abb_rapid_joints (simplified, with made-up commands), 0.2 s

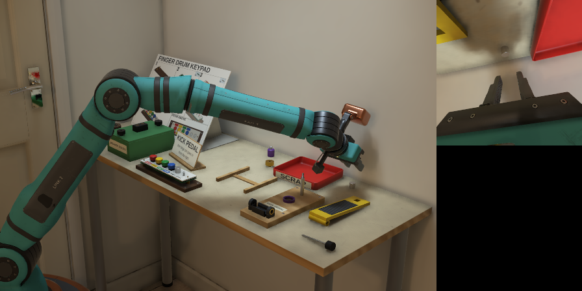R joints 49 30 75 46 46 -68, 808 -680 77, 74 -6 -67, 8 100 0, 32. Base. Camera -677 -1452 737, 71 62 -35, 66 -75 -1
MoveAbsJ [48.9,30.4,74.5,45.8,46.4,-68.3], v10, fine, tool0;
g_MoveTo 32.0;
Set_base [0.0,0.0,0.0];

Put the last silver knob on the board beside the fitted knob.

MoveAbsJ [48.8,30.8,76.0,47.0,45.1,-70.0], v30, fine, tool0;
Set_base [0.2,0.0,0.0];
